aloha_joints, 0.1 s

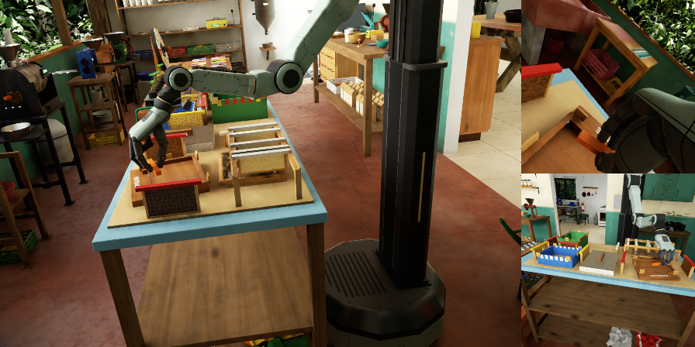R joints -18 37 67 2 -68 -2, 772 247 953, -2 0 -100, 94 34 -1, 12, tips 20 39 148, 31 70 150, 8 70 149, -13 51 68. Torso joints 722. Base. Camera 537 1425 1403, -6 -91 -40, -99 10 -8
[-0.307, 0.648, 1.174, 0.034, -1.192, -0.042, 0.10, 0.020, 0.039, 0.148, 0.031, 0.070, 0.150, 0.008, 0.070, 0.149, -0.013, 0.051, 0.068, 0.722, 0.000, 0.000, 0.000]

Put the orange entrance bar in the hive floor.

[-0.289, 0.691, 1.058, -0.039, -1.105, 0.058, 0.00, 0.021, 0.048, 0.146, 0.029, 0.066, 0.148, 0.008, 0.067, 0.148, -0.013, 0.051, 0.068, 0.722, 0.000, 0.000, 0.000]
